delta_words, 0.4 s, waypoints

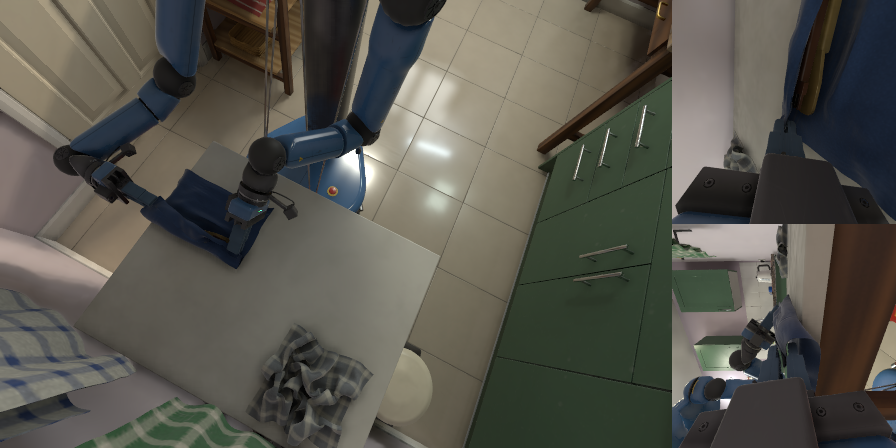R -385 720 269, 89 0 -46, -8 99 -15, 12. L -172 701 159, -35 62 -70, 28 79 55, 3. Base. Camera 1521, 8 95 30, 100 -8 0

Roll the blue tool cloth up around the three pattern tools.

R left 25 away 13 tipaway 0 open 4 L tipaway 0 close 3 B500500500
